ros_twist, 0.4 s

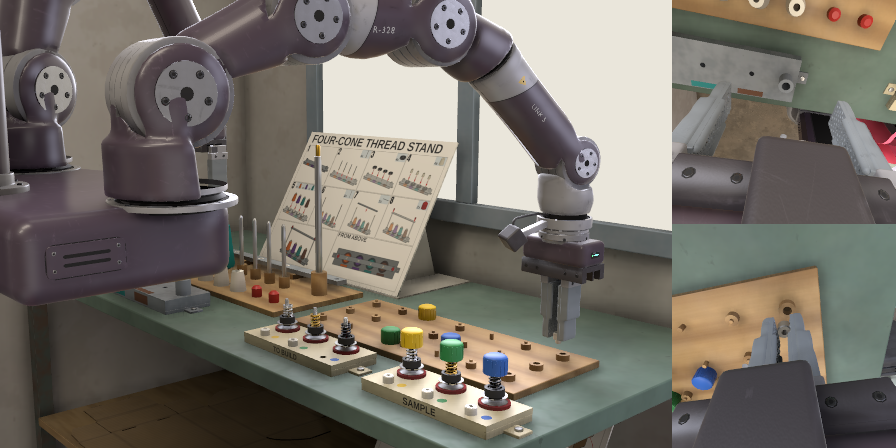R 574 -293 53, 0 1 -100, 0 -100 -1, 13. L 396 310 190, 0 0 -100, 0 -100 0, 94. Base. Camera -360 -944 385, 63 75 -17, 76 -65 -1

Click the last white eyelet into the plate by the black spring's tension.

right_twist: {linear: {x: -0.152, y: 0.128, z: 0.042}, angular: {x: 0.00, y: 0.00, z: 0.00}}
right_gripper: {position: 0.000}
left_twist: {linear: {x: -0.001, y: 0.000, z: 0.000}, angular: {x: 0.00, y: 0.00, z: 0.00}}
left_gripper: {position: 0.094}
cmd_vel: {linear: {x: 0.000, y: 0.000}, angular: {z: 0.000}}
